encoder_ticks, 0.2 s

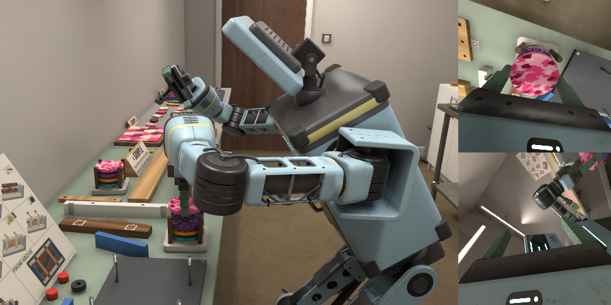R joints 89 56 -27 104 145 -63 -106, 475 -194 364, 0 100 -1, -50 0 -86, 104. L joints 126 24 -86 107 97 -95 79, 452 57 115, 0 0 -100, 8 100 0, 91. Torso joints 352. Base. Camera 448 1102 604, -10 -94 -32, -100 10 2
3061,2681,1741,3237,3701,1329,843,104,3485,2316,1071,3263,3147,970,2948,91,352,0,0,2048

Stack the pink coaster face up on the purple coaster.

3060,2681,1741,3237,3701,1329,843,104,3475,2317,1066,3268,3135,977,2950,81,352,0,0,2048
